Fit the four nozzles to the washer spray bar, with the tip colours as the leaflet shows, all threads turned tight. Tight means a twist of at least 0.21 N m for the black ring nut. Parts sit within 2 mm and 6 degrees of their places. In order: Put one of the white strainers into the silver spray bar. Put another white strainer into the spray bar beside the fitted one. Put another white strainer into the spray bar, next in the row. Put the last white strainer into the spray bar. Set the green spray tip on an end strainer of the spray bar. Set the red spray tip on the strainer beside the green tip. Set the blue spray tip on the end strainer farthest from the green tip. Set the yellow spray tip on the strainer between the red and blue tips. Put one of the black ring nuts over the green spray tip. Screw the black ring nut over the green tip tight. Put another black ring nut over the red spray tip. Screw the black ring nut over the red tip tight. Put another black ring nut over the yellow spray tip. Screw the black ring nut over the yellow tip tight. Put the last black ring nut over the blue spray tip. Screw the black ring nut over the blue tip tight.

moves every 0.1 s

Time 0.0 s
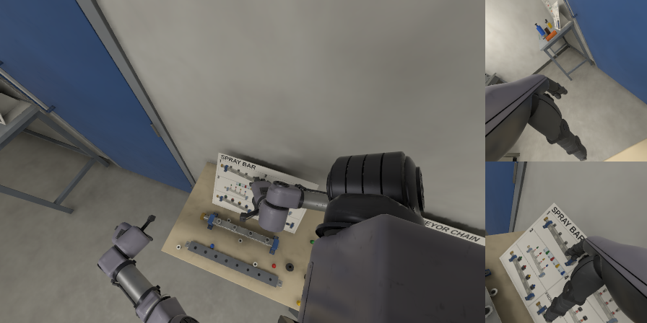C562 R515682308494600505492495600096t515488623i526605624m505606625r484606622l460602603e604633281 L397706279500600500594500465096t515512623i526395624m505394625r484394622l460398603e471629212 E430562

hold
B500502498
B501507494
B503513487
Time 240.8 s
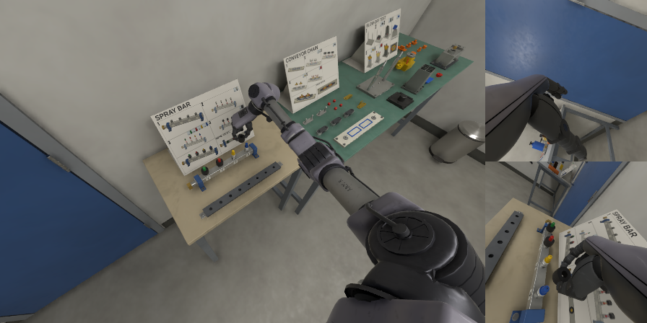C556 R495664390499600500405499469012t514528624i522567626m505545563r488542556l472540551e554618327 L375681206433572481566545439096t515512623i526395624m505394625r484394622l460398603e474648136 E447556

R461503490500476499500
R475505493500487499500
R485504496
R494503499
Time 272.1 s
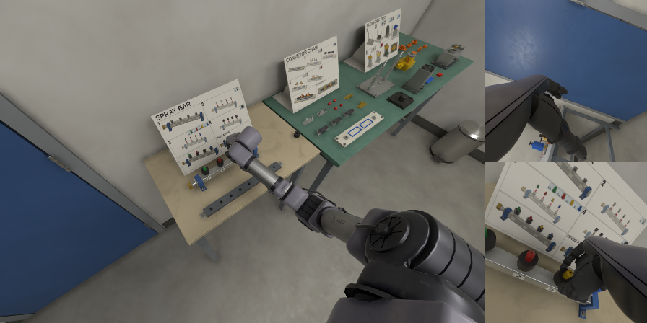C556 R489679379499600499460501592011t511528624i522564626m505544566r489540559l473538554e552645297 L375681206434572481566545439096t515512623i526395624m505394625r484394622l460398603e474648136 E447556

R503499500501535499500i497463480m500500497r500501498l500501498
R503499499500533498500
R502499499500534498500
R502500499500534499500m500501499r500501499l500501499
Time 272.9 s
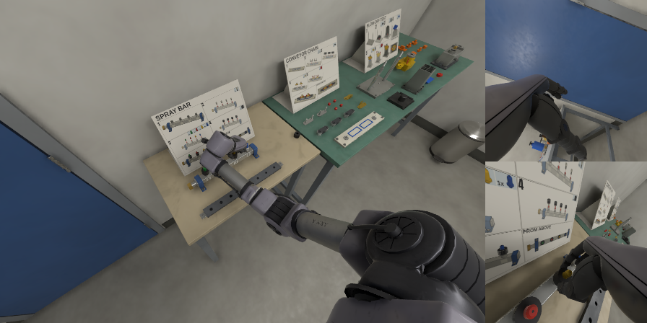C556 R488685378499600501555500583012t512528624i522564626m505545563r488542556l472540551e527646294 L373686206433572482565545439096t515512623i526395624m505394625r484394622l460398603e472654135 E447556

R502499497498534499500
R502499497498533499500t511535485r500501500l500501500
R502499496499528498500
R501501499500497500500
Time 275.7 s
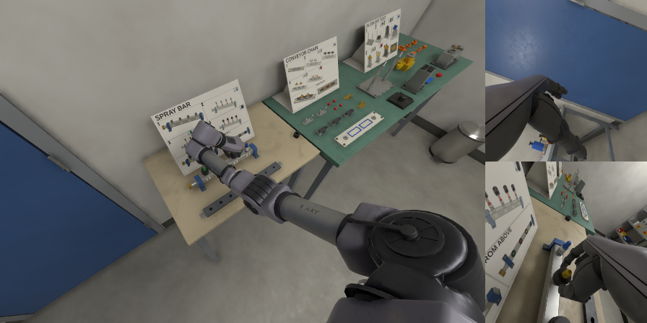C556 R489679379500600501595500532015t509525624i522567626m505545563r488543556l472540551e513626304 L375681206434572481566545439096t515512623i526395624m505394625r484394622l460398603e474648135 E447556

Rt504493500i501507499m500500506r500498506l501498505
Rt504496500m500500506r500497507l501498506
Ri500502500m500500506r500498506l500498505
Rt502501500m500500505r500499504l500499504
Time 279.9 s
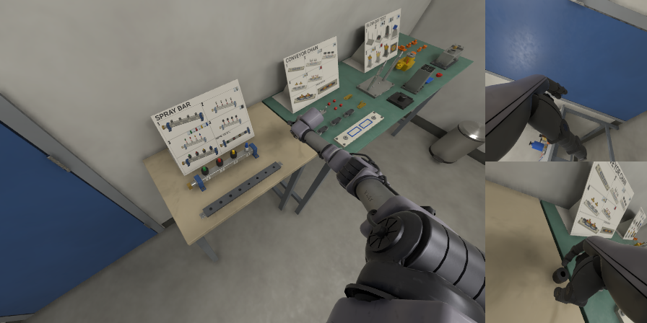C556 R571690422499600500517501599027t515517624i523576625m505544574r489540566l473538559e582623319 L375681206434572481566545439096t515512623i526395624m505394625r484394622l460398603e474648135 E447556

R505515506
R503511503
R502507501
R501504501
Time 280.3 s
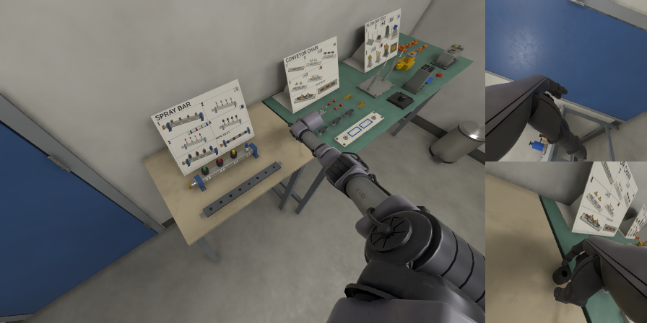C556 R572695423499600500517500599027t515517624i523576625m505544574r489540566l473538559e575623321 L375681206434572481566545439096t515512623i526395624m505394625r484394622l460398603e474648135 E447556

hold
hold
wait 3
Rt500503500i500497500
Rt500505500i499496500
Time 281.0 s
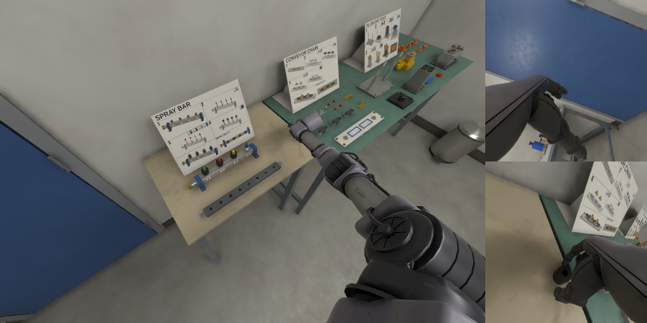C556 R572696423500600500517500599027t515518624i523575625m505544574r489540566l473538559e574623321 L375681206434572481566545439096t515512623i526395624m505394625r484394622l460398603e474648135 E447556

hold
Ri499496500
Rt500503500i499496500
Ri499496500
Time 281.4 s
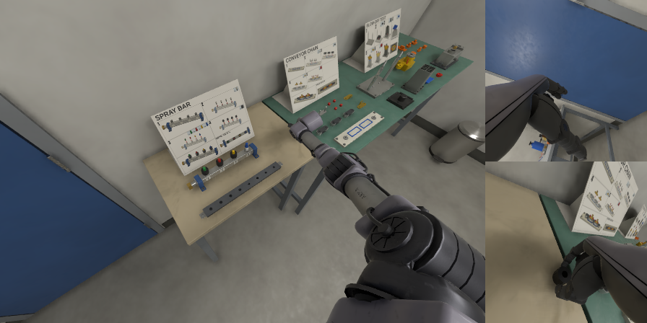C556 R572696423500600500517500599019t515522624i523570625m505544574r489540566l473538559e574623321 L375681206434572481566545439096t515512623i526395624m505394625r484394622l460398603e474648135 E447556

Rt500503500i499496500
Rt500503500i499496500
Ri499496500
Ri500497499
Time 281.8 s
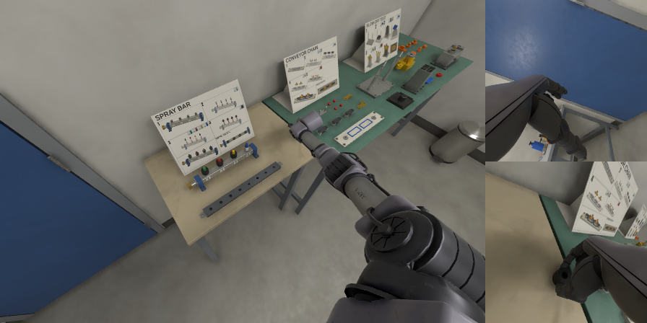C556 R572696423500600500517500599016t515524624i522566626m505544574r489540566l473538559e574623321 L375681206434572481566545439096t515512623i526395624m505394625r484394622l460398603e474648135 E447556

Rt501506499i500493498m500500498r500500498l500500498
Rt501511497i499489496m500500497r500500497
R500496500t501512498m500500497l500500497
R500490500t502513497i499488496m500500497r500500497
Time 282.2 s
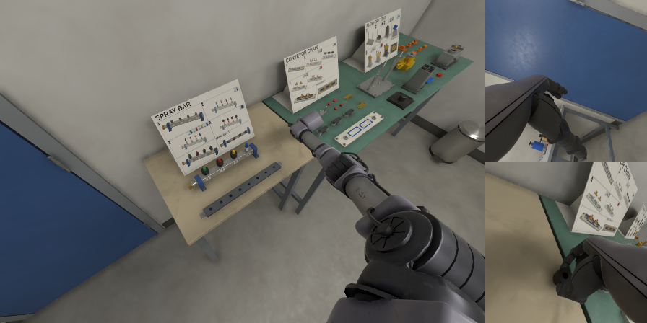C556 R572695423500600500517500599014t514525624i522565625m505544572r489540563l473538557e575623321 L375681206434572481566545439096t515512623i526395624m505394625r484394622l460398603e474648135 E447556

R499479500500494500500i499488497m500500497r500500497l500500498
R495466499500485500500m500500497l500500498
R490456497500476500500t503513497m500500497r500500497l500500498
R483452494500469500500i499487496m500500497l500500498
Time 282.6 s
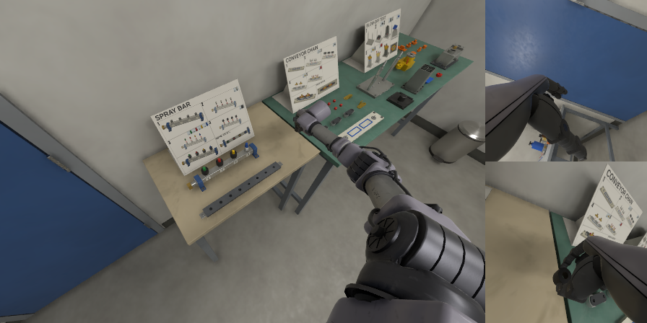C556 R570682423500600500498500600014t514526624i522565625m505544568r489540560l473538555e589618320 L375681206434573482566545439096t515512623i526395624m505394625r484394622l460398603e474648135 E447556

R471458490499465500500m500500497r500501497l500501498
R460470486499464501500t502513497m500500497l500501498
R451481484499464501500
R449490483499465501500m500501498r500501498l500501498
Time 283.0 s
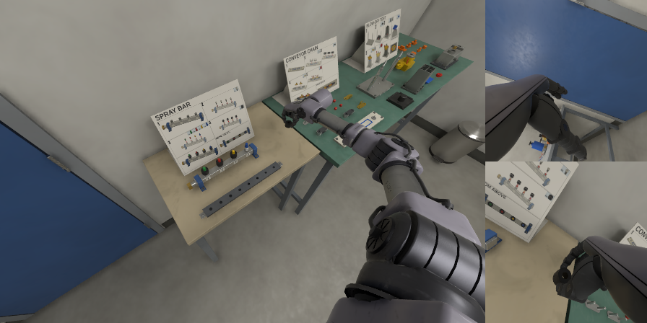C556 R555669417501600500448500586014t514526624i522565625m505544564r488541557l473538552e598607322 L375681206434572481566545439096t515512623i526395624m505394625r484394622l460398603e474648135 E447556

R448496482499465501500
R447497482499464501500
R446497482499464500500
R446497483500464500500
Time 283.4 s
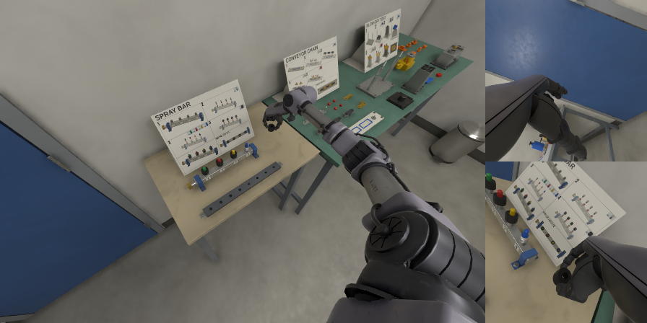C556 R530667409501600500410501543014t514526624i522565625m505545563r488542556l472539551e585613325 L375681206434572481566545439096t515512623i526395624m505394625r484394622l460398603e474648136 E447556

R446498483500464501500
R448498483499465501500
R454497485499469500500
R461497487500474500500
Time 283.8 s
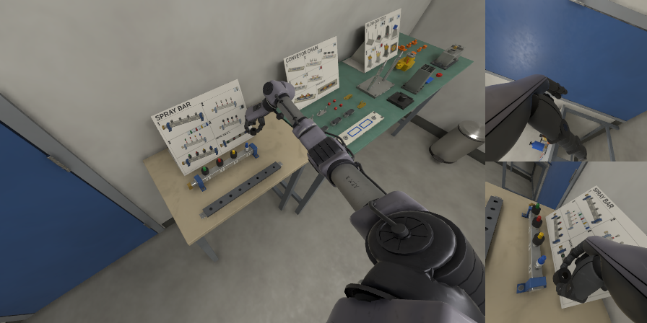C556 R509666402500600500400500496014t514526624i522565625m505545563r488542556l472539551e561615329 L375681206433572481566545439096t515512623i526395624m505394625r484394622l460398603e474648136 E447556

R471499490500481500500
R482500493500488499500
R491499497500494499500
R497500499
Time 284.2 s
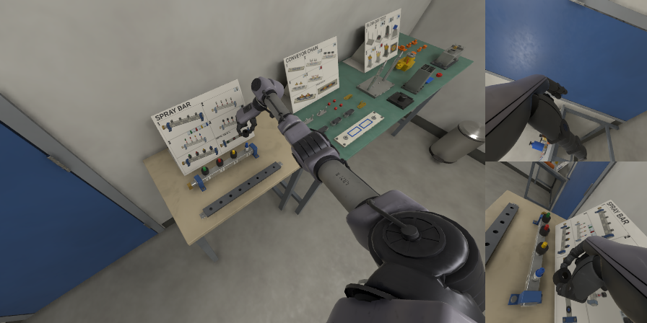C556 R502671399500600500402500481014t514526624i522565625m505545563r488542556l472539551e548617330 L374687206434572482566545439096t515512623i526395624m505394625r484394622l460398603e472654135 E447556

R499500500500499500500
hold
hold
R500500500
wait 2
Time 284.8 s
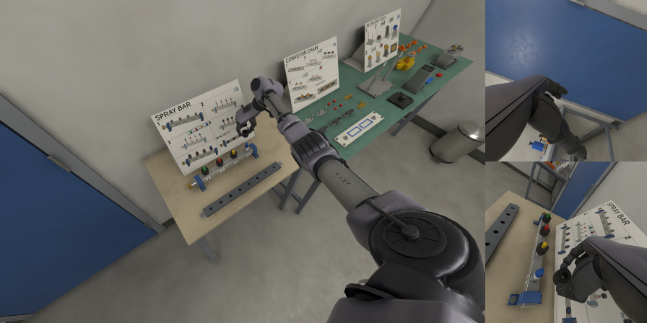C556 R502666400500600500402500480014t514526624i522565625m505545563r488542556l472539551e548611331 L375681206434572481566545439096t515512623i526395624m505394625r484394622l460398603e474648135 E447556

R501500493
R502500486
R504502480t504513497r500501500l500501500
R503503480
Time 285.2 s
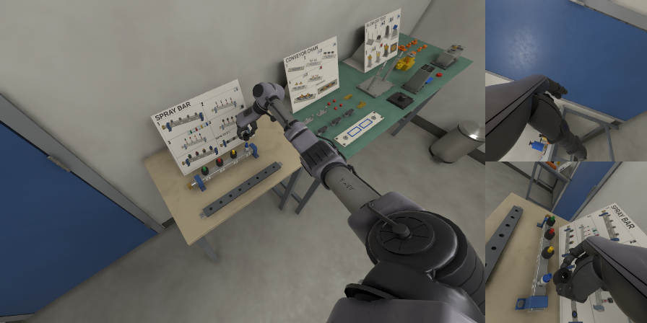C556 R503666394501600500402501480014t514526624i522565625m505545563r488542556l472539551e556617328 L375681206434573481566545439096t515512623i526395624m505394625r484394622l460398603e474648135 E447556

R502504485
R501505491
R500507497
R501510500
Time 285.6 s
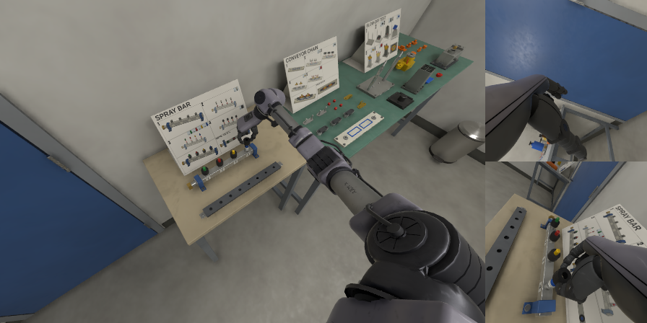C556 R503669390500600500402500480014t515526624i522565625m505545563r488543556l472540551e561620325 L375681206434572481566545439096t515512623i526395624m505394625r484394622l460398603e474648135 E447556

R500511500
R500511500
R500511500
R499510500
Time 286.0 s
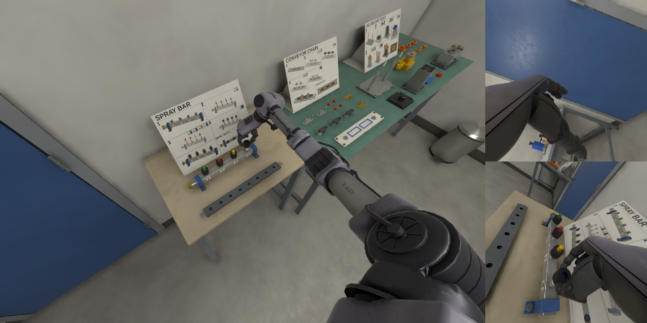C556 R503674390500600500402500480014t515526624i522565625m505545563r488543556l472540551e559621325 L375681206434572481566545439096t515512623i526395624m505394625r484394622l460398603e474648135 E447556

R500510500
R500510500
R500509500
R500506500t501513497
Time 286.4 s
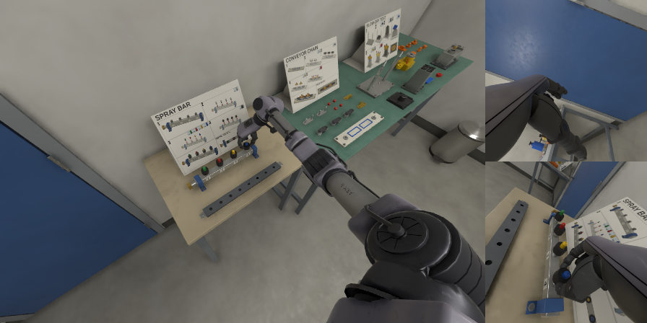C556 R503678390500600500402500480014t516526624i522564625m505545563r488543556l472540551e558622324 L375681206434572481566545439096t515512623i526395624m505394625r484394622l460398603e474648135 E447556

R500503500
Rt501515496
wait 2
R500501502500513500500
R501501502500527500500
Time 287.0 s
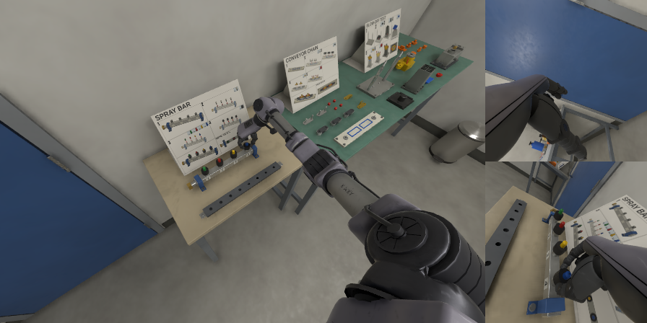C556 R503678390500600500401500487014t515525624i522563625m505545563r488543556l472540551e560623323 L375681206434572481566545439096t515512623i526395624m505394625r484394622l460398603e474648135 E447556

R502501502501539500500
R502501502501549500500
R503500502501553500500
R503500501501553500500
